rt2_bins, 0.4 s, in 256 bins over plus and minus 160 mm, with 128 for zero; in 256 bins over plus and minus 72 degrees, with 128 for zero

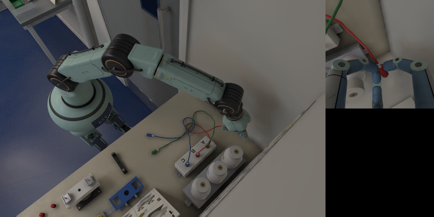R 693 184 148, 32 20 -93, 85 39 37, 8, tips 0 -11 130, 12 8 133, -9 -2 131. Base. Camera 656 -250 922, -31 40 -86, 84 54 -5

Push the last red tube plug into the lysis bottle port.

0 131 116 153 162 133 81 255 128 128 128 128 128 128 128 128 128 128 128 128
